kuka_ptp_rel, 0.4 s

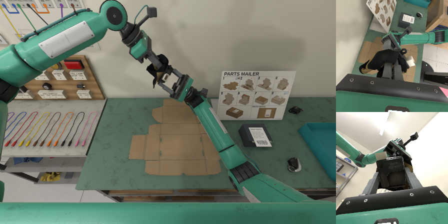R joints 29 7 -26 81 150 -65 -141, 604 11 393, -6 72 69, 72 -45 53, 63. L joints 88 35 -73 97 105 -70 -23, 608 28 438, 5 -61 -79, -100 -9 1, 3. Torso joints 712. Base. Head 0 50. Camera 132 0 738, 64 0 -77, 0 -100 0

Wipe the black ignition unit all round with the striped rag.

R: PTP_REL {A1 -0.12, A2 0.08, A3 0.01, A4 0.31, A5 0.00, A6 0.09, A7 0.03}
R: GRIP(53.7)
L: PTP_REL {A1 -0.24, A2 -0.08, A3 0.31, A4 0.19, A5 -0.34, A6 -0.13, A7 0.24}
L: GRIP(2.5)
